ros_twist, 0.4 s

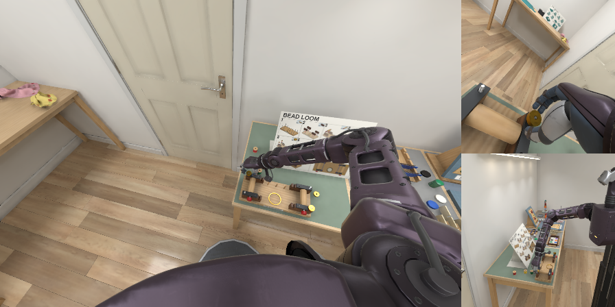R 455 -147 86, -1 -1 -100, 53 85 -1, 31, tips 12 17 104, 20 61 105, 5 61 105, -8 34 55, -18 33 49. Base. Head -8 55. Camera 123 -12 747, 57 -8 -82, -14 -99 0

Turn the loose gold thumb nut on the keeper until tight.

twist: {linear: {x: 0.000, y: -0.001, z: 0.002}, angular: {x: 0.00, y: 0.00, z: 0.66}}
gripper: {position: 0.031}
thumb: {thumb_x: 0.000, thumb_y: 0.000, thumb_z: 0.000}
index: {index_x: 0.000, index_y: 0.000, index_z: 0.000}
middle: {middle_x: 0.000, middle_y: 0.000, middle_z: 0.000}
ring: {ring_x: 0.000, ring_y: 0.000, ring_z: 0.000}
little: {little_x: -0.001, little_y: -0.003, little_z: 0.002}
cmd_vel: {linear: {x: 0.000, y: 0.000}, angular: {z: 0.000}}
head: {pan: 0.00, tilt: 0.00}
